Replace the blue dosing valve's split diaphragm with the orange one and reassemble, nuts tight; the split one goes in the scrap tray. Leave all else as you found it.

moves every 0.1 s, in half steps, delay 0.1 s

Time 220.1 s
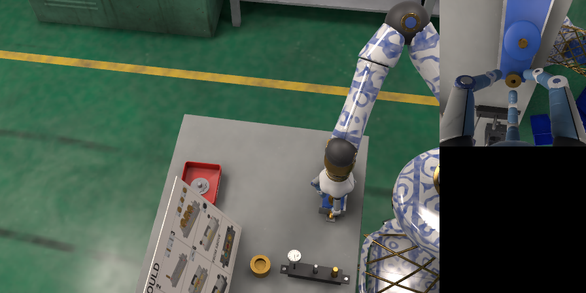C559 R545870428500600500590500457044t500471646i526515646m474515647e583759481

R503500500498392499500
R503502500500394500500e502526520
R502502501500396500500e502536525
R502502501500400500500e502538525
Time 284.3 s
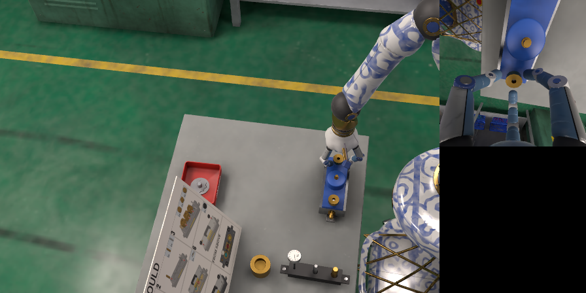C559 R551872461500600500410500543044t500470646i526514646m475515647e593739466

hold
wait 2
Rt500501500i498499500m502498500
Rt500504500i496498500m504497500
Rm504497500
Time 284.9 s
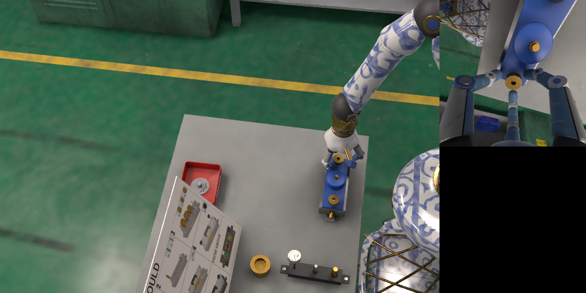C559 R551872461500600500406500533043t500470646i525514646m475515647e594740468

Rt500504501i496498500m504497500
Rt500504501i496498500m504497500
Rt500504500i496498500m505497500
Rt500505500i500501500m505498500
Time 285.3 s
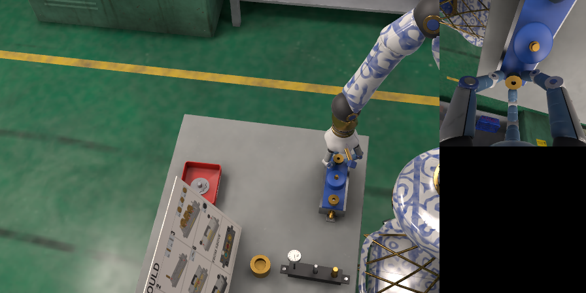C559 R551872461500600500406500534033t500475647i521512646m480511647e594740468

Rt500505500i501501500m505498500
Rt500503500m505497500
Rt500503499i496498499m503498499
Rt500508496i489493495m510494494
Rt500512494i485491493m514492491
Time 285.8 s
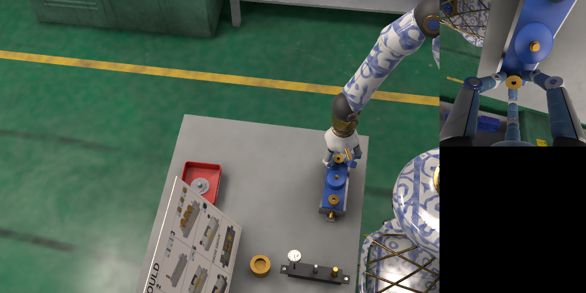C559 R551872461500600500406500534026t500479647i521512647m485509647e594740468

R500500500500502500500t500511495i487492494m513492492
R500500500500522500500
R500500500500546500500i487493494m512492493
R500498500501574498500
R501498498501594498500t500511495i486493494m513491493
